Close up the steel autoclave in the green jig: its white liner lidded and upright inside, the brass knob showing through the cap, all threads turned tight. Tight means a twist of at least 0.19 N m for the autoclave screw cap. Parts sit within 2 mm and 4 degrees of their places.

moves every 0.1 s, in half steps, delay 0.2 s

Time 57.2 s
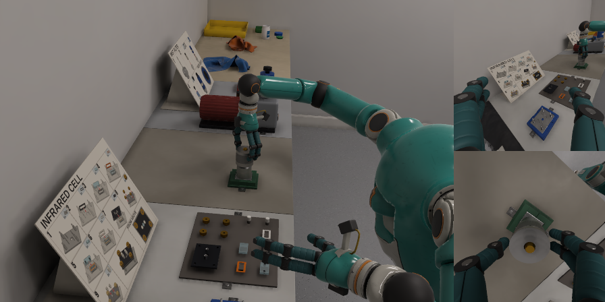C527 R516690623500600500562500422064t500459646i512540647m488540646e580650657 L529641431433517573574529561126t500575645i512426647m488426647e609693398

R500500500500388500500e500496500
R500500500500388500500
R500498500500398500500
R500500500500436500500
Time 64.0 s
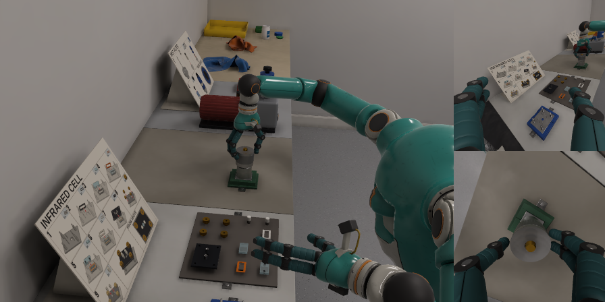C527 R517690623500600500417500444064t500459645i512539646m488540647e580649657 L529641431433517573574529561126t500575645i512426647m488426647e609693398

R500500500499390498500
R500500500500390500500
R500500500500390500500
R502500499500390500500e500496500
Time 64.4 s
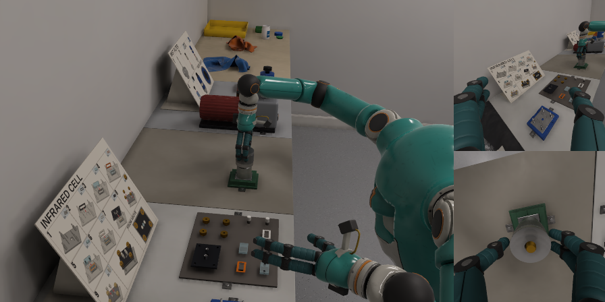C527 R516690623500600500485500401064t500459645i512539646m488540647e580650657 L529641431433517573574529561126t500575645i512426647m488426647e609693398

R500500500500390500500
R500500500500388500500
R500500500500390500500
R500500500500390500500
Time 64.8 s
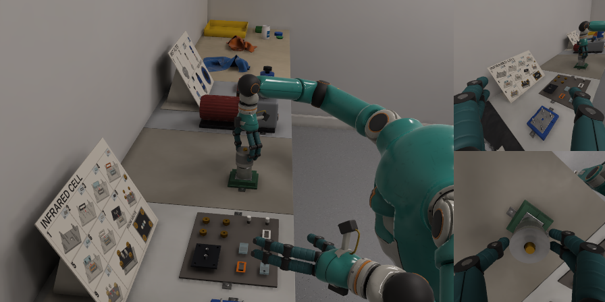C527 R517690623500600500562500422064t500459645i512539646m488540647e580650657 L529641431433517573574529561126t500575645i512426647m488426647e609693398

R500500500500388500500
R500500500500390500500
R500500500500398500500
R500500500500434500500
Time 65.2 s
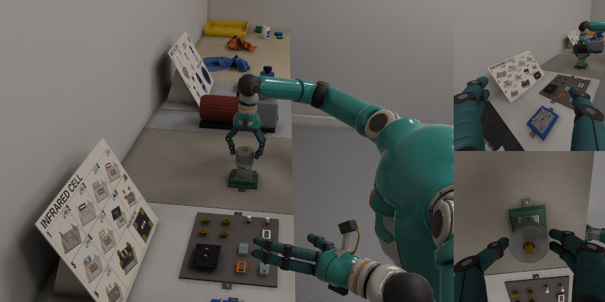C527 R516690623500600500600500493064t500459645i512539646m488540647e580650657 L529641431433517573574529561126t500575645i512426647m488426647e609693398

hold
hold
hold
R500500500500502500500t500505500i500495500m500495500
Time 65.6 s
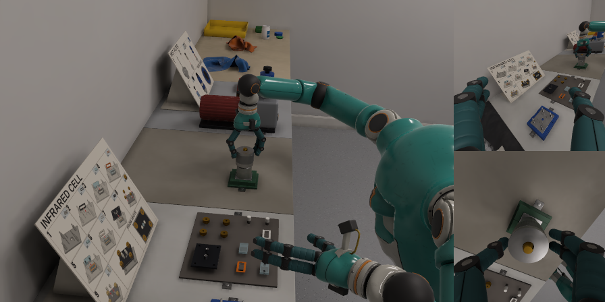C527 R517690623500600500591500541064t500459645i512539646m488540647e580651657 L529641431433517573574529561126t500575645i512426647m488426647e609693398

R500500500500504500500
R500500500500506500500t500505500m500495500
R500500500500510500500i500499500m500498500
R500500500500522500500t500513498i500492499m500492499
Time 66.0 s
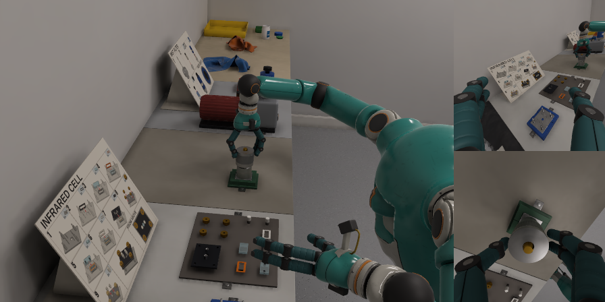C527 R516690623500600500592500539057t500461646i512536646m488536647e580651657 L529641431433517573574529561126t500575645i512426647m488426647e609693398

R500500500500538500500t500525494i500483497m500483496e500492500
R501500502500568500500t500531490i500478495m500478494
R503500501500596500500t500526492i500482496m500481495
R503500501500606500500t500524493m500481496
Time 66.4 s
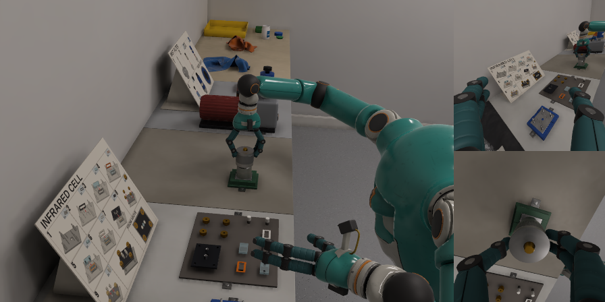C527 R516690623500600500600500509051t500465645i512533646m488533646e580650657 L529641431433517573574529561126t500575645i512426647m488426647e609693398

R503500501500608500500t500521495i500485497m500484497
R500500500500610500500t500518496i500487498m500486498
R500500500500610500500t500516497i500488498m500487498
R501500502500610500500t500515497i500489498m500487498
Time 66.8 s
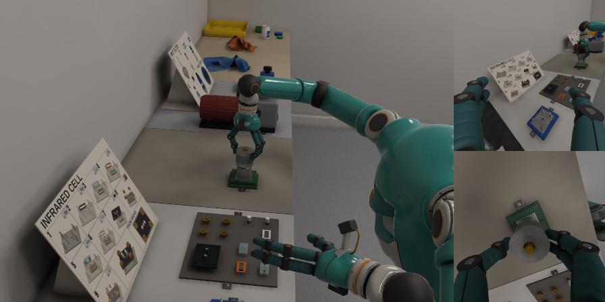C527 R516690623500600500582500443051t500465645i512533646m488534646e580650657 L529641431433517573574529561126t500575645i512426647m488426647e609693398

R501500502500610500500t500514497m500488498
R500500500502610499500i500490498e500492500
R500500500502610499500t500513497
R501500502501610502500
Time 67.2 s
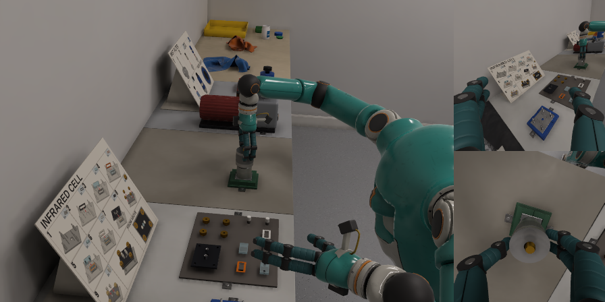C527 R516691623500600500514500401052t500465645i512533646m488534647e580650657 L529641431433517573574529561126t500575645i512426647m488426647e609693398

R501500502501610502500
R499500503500610500500
R499500503500610500500
R499500503502610499500
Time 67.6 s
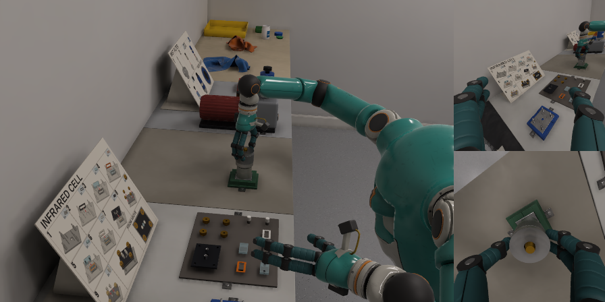C527 R517691622500600500437500422052t500465645i512533646m488534647e580649657 L529641431433517573574529561126t500575645i512426647m488426647e609693398

R499500503502610499500
R501500502500608500500
R501500502500610500500
R502500503502612499500t500514497i500489498
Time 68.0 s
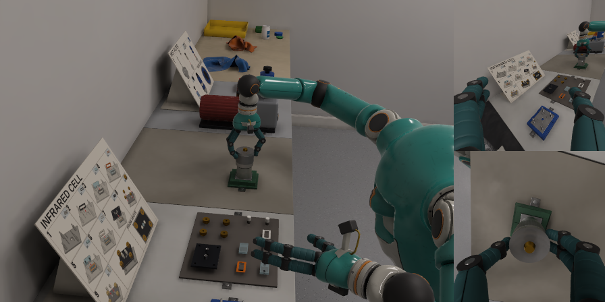C527 R516691622500600500400500492052t500465645i512533646m488534647e580649657 L529641431433517573574529561126t500575645i512426647m488426647e609693398

R502500503502610499500e500494500
R502500503502610499500
R502500503500610500500
R502500503500610500500
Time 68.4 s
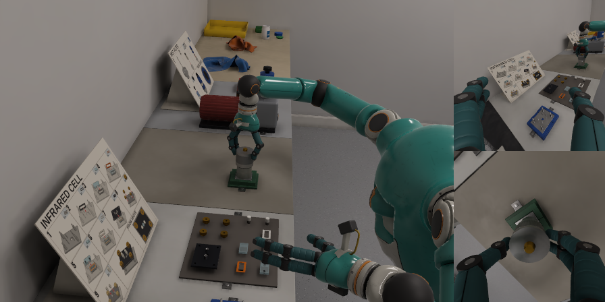C527 R516691622500600500426500568052t500465645i512533646m488534647e580649657 L529641431433517573574529561126t500575645i512426647m488426647e609693398

R502500503500610500500
R501500502500610500500
R503500501500610500500e500494500
R503500501500610500500
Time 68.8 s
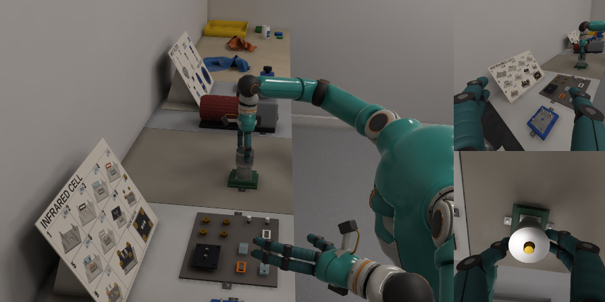C527 R516691623500600500509500600052t500464645i512533646m488533647e580649657 L529641431433517573574529561126t500575645i512426647m488426647e609693398

R503500501499602498500
R503500501499564498500
hold
hold
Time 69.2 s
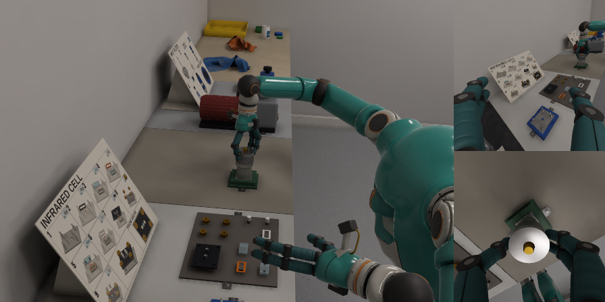C527 R516691623500600500568500573052t500464645i512532646m488533647e580648657 L529641431433517573574529561126t500575645i512426647m488426647e609693398

R503500501500500500500
Rt500516497
hold
Rt500512498i500492499m500491499
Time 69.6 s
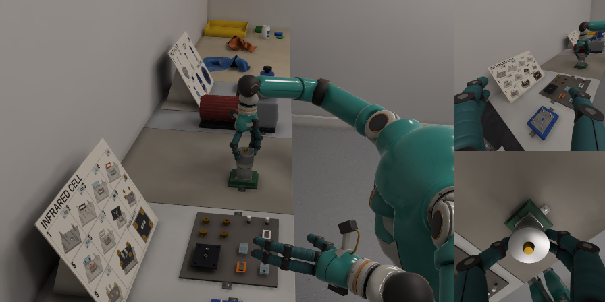C527 R516691623500600500571500570052t500464645i512532646m488533647e580648657 L529641431433517573574529561126t500575645i512426647m488426647e609693398

R503500501500496500500t500504500i500497500m500497500
R503500501500492500500t500499500i500501500m500501500
R502500499500480500500t500498500i500502500m500502500
R500500500500464500500t500498500i500504500m500504500
R500500500500434500500t500497500i500505500m500505500
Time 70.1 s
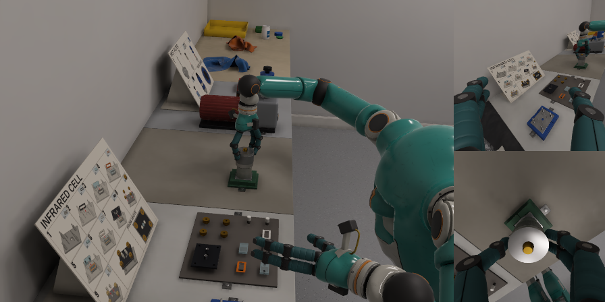C527 R516691623500600500567500575056t500461646i512533646m488534647e580648658 L529641431433517573574529561126t500575645i512426647m488426647e609693398

R500500500500408500500
R500500500500396500500t500499500i500503500m500504500
R500500500500396500500i500502500m500502500e496496498
R500500500500396500500i500502500
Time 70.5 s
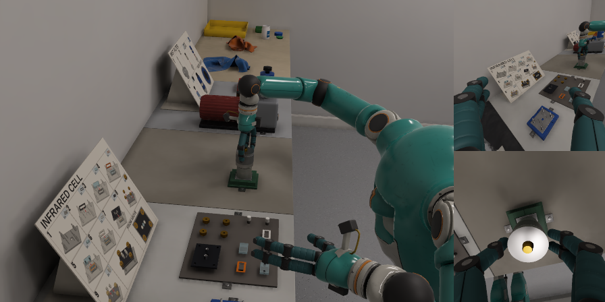C527 R517691623500600500521500598062t500458646i512538646m488538647e580648657 L529641431433517573574529561126t500575645i512426647m488426647e609693398

R500500500500396500500
R500500500500394500500
R500500500500394500500
R500500500500394500500
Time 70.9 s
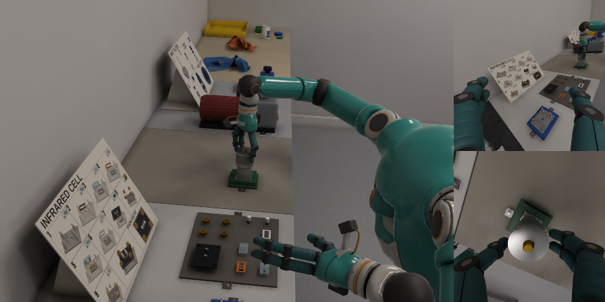C527 R517691623500600500447500585064t500459646i512539646m488539647e580648657 L529641431433517573574529561126t500575645i512426647m488426647e609693398

R500500500500394500500
R500500500500394500500
R500500500502396499500
R500500500502396499500e496496498
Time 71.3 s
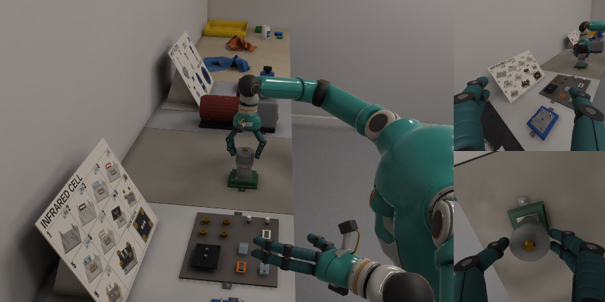C527 R517691623500600500402500521064t500459646i512539646m488539647e580649657 L529641431433517573574529561126t500575645i512426647m488426647e609693398

R499500498500396500500
R500498500499394498500
R500500500499394498500
R500500500500394500500
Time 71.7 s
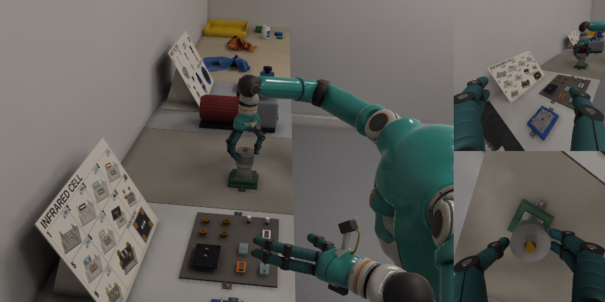C527 R517691623500600501422501438064t500459646i512539646m488539647e580649657 L529641431433517573574529561126t500575645i512426647m488426647e609693398

R500500500500394500500
R500500500500396500500
R500500500500394500500
R500500500500394500500
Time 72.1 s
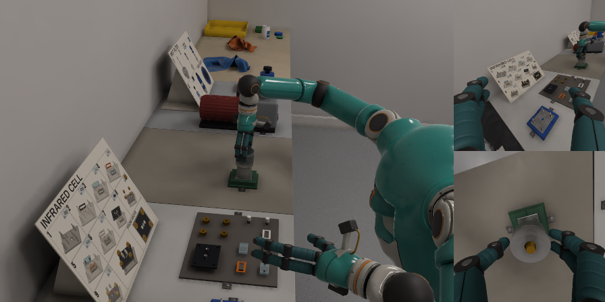C527 R517691623500600500479500402064t500459646i512539646m488539647e580650657 L529641431433517573574529561126t500575645i512426647m488426647e609693398

R500500500499396498500
R500502500499396498500
R500500500500394500500e500494500
R500500500500394500500
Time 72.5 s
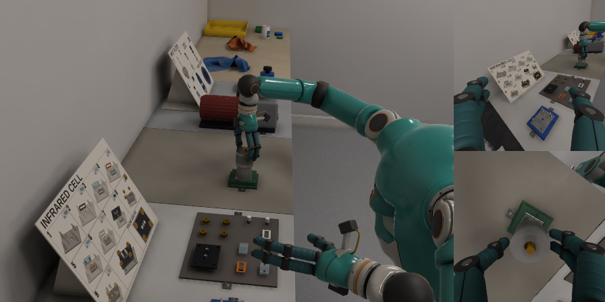C527 R516691623500600500562500422064t500459646i512539646m488539647e580651657 L529641431433517573574529561126t500575645i512426647m488426647e609693398

R500500500500402500500
R500500500500438500500
hold
hold
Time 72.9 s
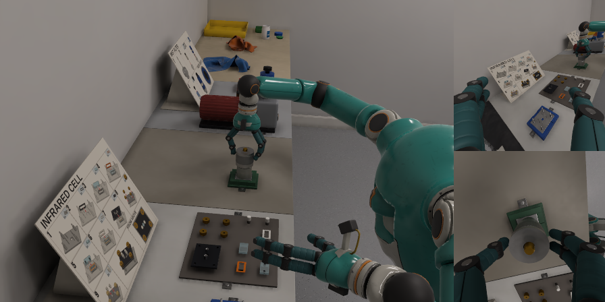C527 R516691623500600500596500473064t500459646i512539646m488539647e580650657 L529641431433517573574529561126t500575645i512426647m488426647e609693398

R500500500500500500500
hold
Rt500504500i500496500m500496500
R500500500500502500500t500505500i500495500m500495500
R500500500500504500500t500505500m500495500
R500500500500506500500t500505500i500495500m500495500
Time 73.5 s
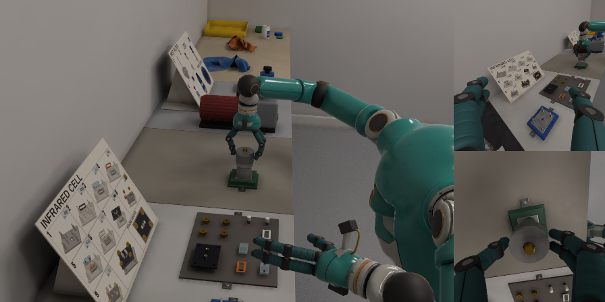C527 R516691623500600500597500477060t500460646i512538646m488538647e580650657 L529641431433517573574529561126t500575645i512426647m488426647e609693398

R500500500500510500500t500504499i500498500m500498499
R500500500500522500500t500516497i500489499m500489498
R500500500500538500500t500528492i500481496m500480495
R502500499500566500500t500532490i500477494m500476494
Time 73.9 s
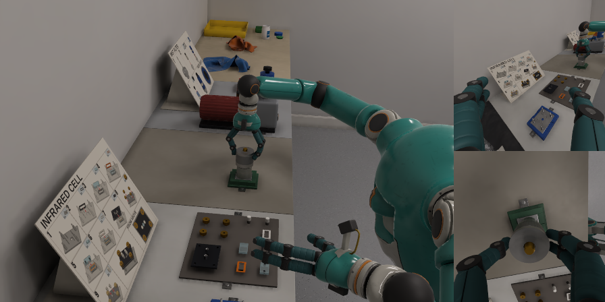C527 R516691623500600500595500468053t500464645i512534646m488534646e580650657 L529641431433517573574529561126t500575645i512426647m488426647e609693398

R502500499500588500500t500530490m500476494
R502500499500598500500t500527492i500480495m500479495
R500500500500602500500t500524493i500482496m500481496
R500500500501600502500t500522495i500484497m500483497
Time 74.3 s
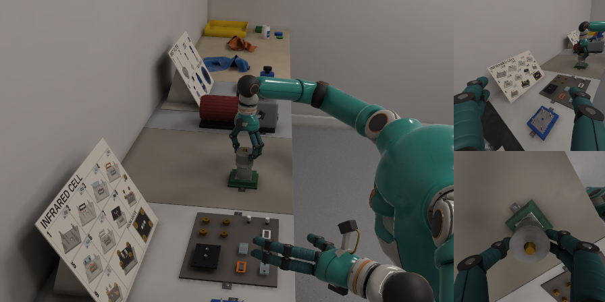C527 R516691623500600500568500426051t500465645i512533646m488533646e580650657 L529641431433517573574529561126t500575645i512426647m488426647e609693398

R500500500501600502500t500520495i500485497m500484497e500492500
R500500500500600500500
R500500500500602500500t500519495i500486497m500485497
R498500501500602500500t500519496
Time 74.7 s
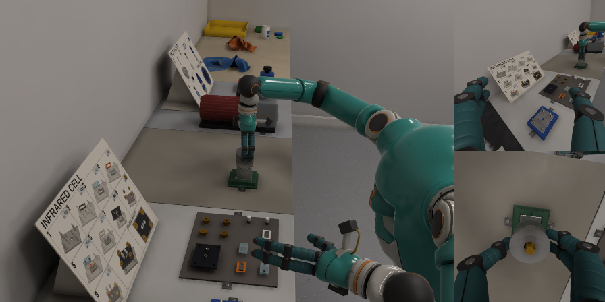C527 R517691623500600500500500400051t500465645i512533646m488534646e580650657 L529641431433517573574529561126t500575645i512426647m488426647e609693398

R499500503500602500500
R499500503502602499500
R499500503502600499500
R499500503503602501500
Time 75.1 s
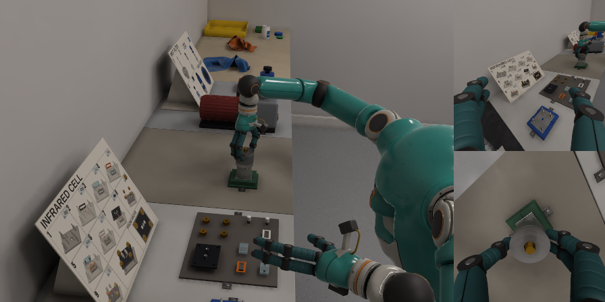C527 R517691622500600500424500435051t500465645i512533646m488534646e580650657 L529641431433517573574529561126t500575645i512426647m488426647e609693398

R499500503501600502500
R499500503500602500500e500492500
R500500504500602500500
R500500504502602499500
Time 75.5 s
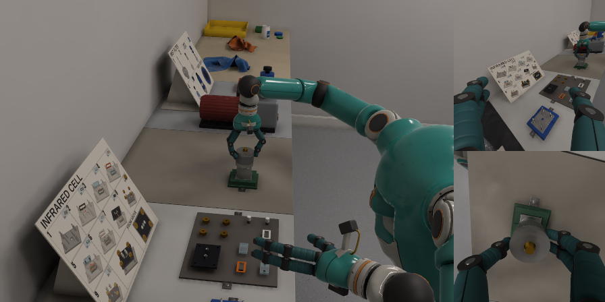C527 R516691622500600500400500504051t500465645i512533646m488534646e580649657 L529641431433517573574529561126t500575645i512426647m488426647e609693398

R500500504502598499500
R502500503500584500500
R502500503500566500500
R502500503502558499500
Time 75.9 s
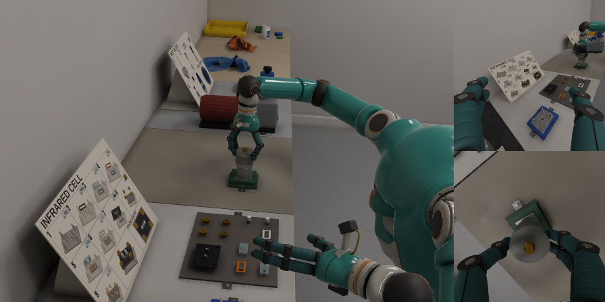C527 R516691622500600500422500562051t500465645i512533646m488534646e580649657 L529641431433517573574529561126t500575645i512426647m488426647e609693398

R502500503502556499500
R502500503500556500500
R502500503500556500500
R502500503500556500500
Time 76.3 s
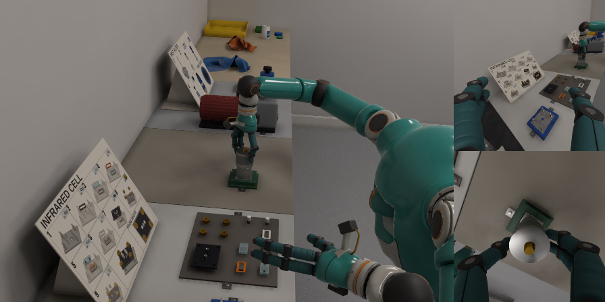C527 R516691622500600500460500592051t500465645i512533646m488533646e580649657 L529641431433517573574529561126t500575645i512426647m488426647e609693398

R502500503502556499500
R504500502502556499500
R500500500500488500500
hold
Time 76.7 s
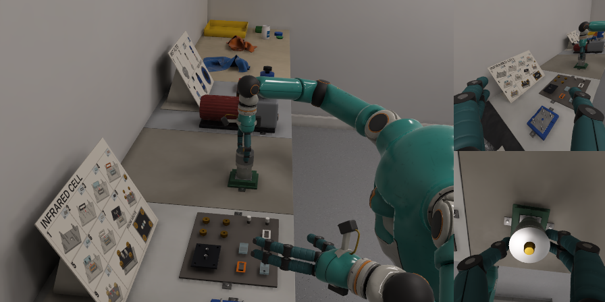C527 R516691622500600500495500600052t500465645i512533646m488533646e580649657 L529641431433517573574529561126t500575645i512426647m488426647e609693398

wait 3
Rt500513497i500490498m500490498
R501500502500500500500t500504500i500497500m500497500
Rt500499500i500501500m500501500
R501498502500500500500t500498500i500502500m500502500
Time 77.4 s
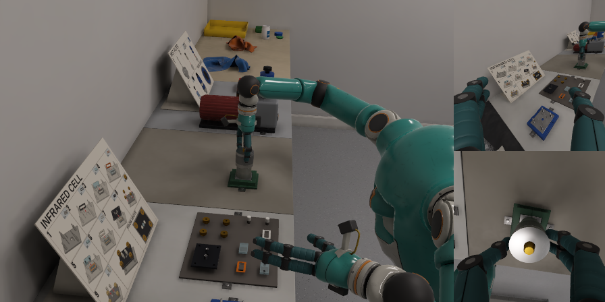C527 R516691622500600500486500599051t500465645i512533646m488533646e580649657 L529641431433517573574529561126t500575645i512426647m488426647e609693398

Rt500497500i500504500m500504500
R500494500500502500500t500497500i500505500m500505500
R500482500t500488500i500513500m500513500
R502466499t500485500i500516500m500516500
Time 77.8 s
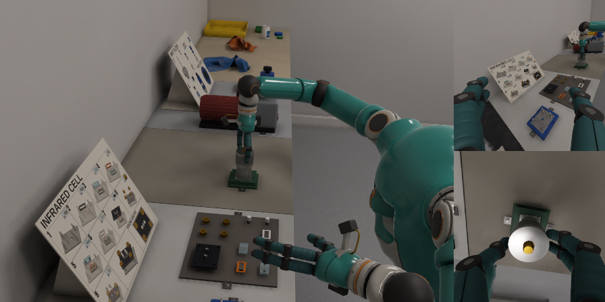C527 R516691623500600500487500599057t500461646i512535646m488535647e580649657 L529641431433517573574529561126t500575645i512426647m488426647e609693398

R508442497500498500500e499464498
R517424494e507446500 Le500500500
R533424489500498500500i500503500e519448504
R545434486e522458505
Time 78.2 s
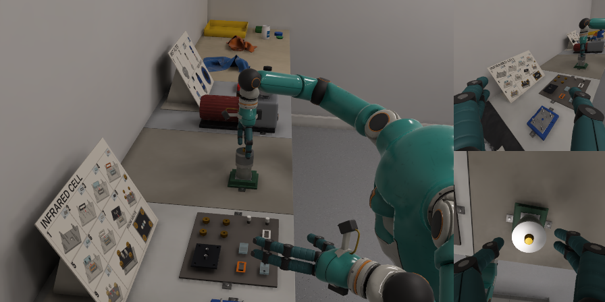C527 R517681622500600500487500599087t500447646i512551646m488551647e580642657 L529641431433517573574529561126t500575645i512426647m488426647e609693398

R542452488500498500500
R531468492
R516484495
hold
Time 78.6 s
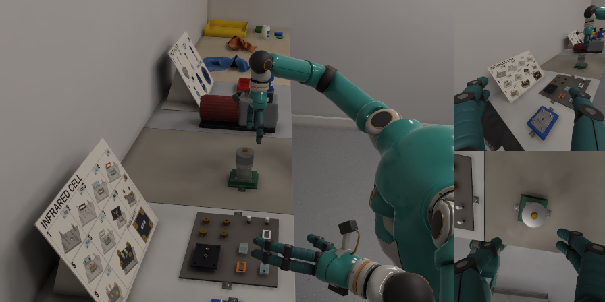C527 R525669620499600501486499599090t500446646i512553647m488552647e584636658 L529641431433517573574529561126t500575645i512426647m488426647e609693398

hold
hold
hold
hold
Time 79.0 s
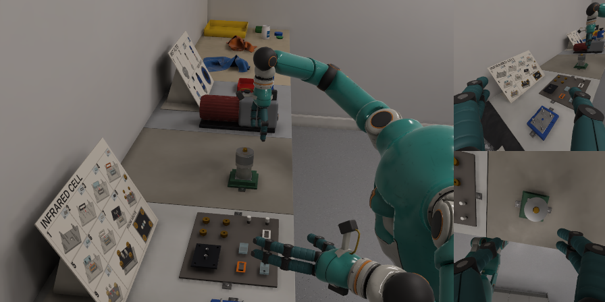C527 R527667619499600500485500599090t500446646i512553647m488552647e585635658 L529641431433517573574529561126t500575645i512426647m488426647e609693398

hold
hold
hold
hold
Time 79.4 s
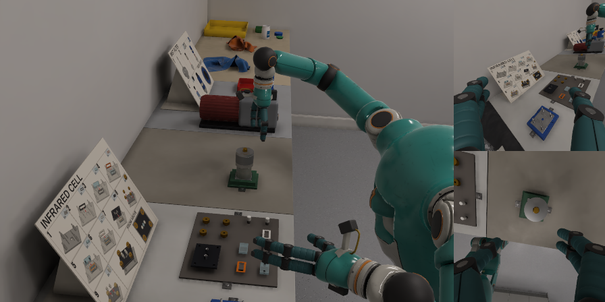C527 R527667619499600500485500599090t500446646i512553647m488552647e585635658 L529641431433517573574529561126t500575645i512426647m488426647e609693398

hold
hold
hold
hold
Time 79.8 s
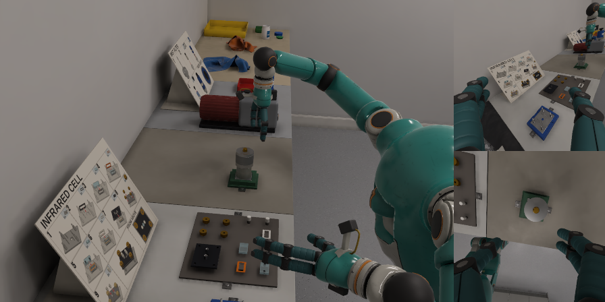C527 R527667619499600500485500599090t500446646i512553647m488552647e585635658 L529641431433517573574529561126t500575645i512426647m488426647e609693398

done
